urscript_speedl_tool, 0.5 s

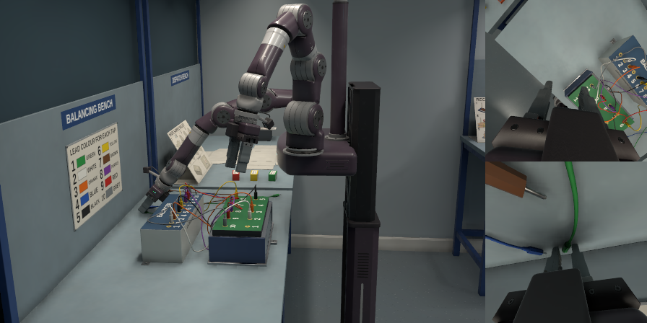R -408 675 1971, -63 77 11, -17 0 -99, 22. L -25 358 1391, -23 97 -11, -49 -1 87, 50. Base. Camera 696, 0 24 97, 100 2 0

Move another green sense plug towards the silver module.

speedl(in_tool([-0.045, 0.001, -0.057, 0.00, 0.00, 0.00]), a=5) # right
rq_move(119) # right
speedl(in_tool([-0.001, -0.001, 0.000, 0.00, 0.00, 0.00]), a=5) # left
rq_move(119) # left
set_base([0.000, 0.000, 0.000])
